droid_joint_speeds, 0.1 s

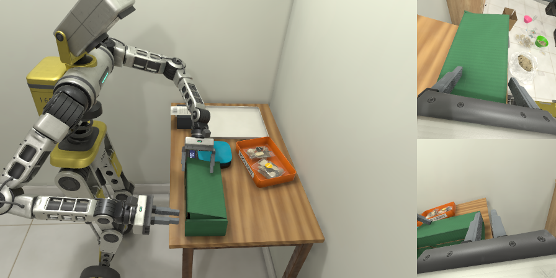R joints -43 37 23 121 -129 3 -8, 398 -396 176, 99 5 -12, 5 -100 0, 20. L joints 74 13 -97 77 -75 37 -36, 459 -129 121, 0 -71 -70, -100 -5 6, 99. Torso joints 469. Base. Camera 452 -982 971, 4 77 -63, 100 1 7

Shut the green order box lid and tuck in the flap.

[0.00, 0.00, 0.00, 0.00, 0.00, 0.00, 0.00, 0.82, -0.18, -0.10, 0.15, -0.35, 0.29, 0.27, -0.26, 0.10, 0.000, 0.000, 0.000, 0.00]
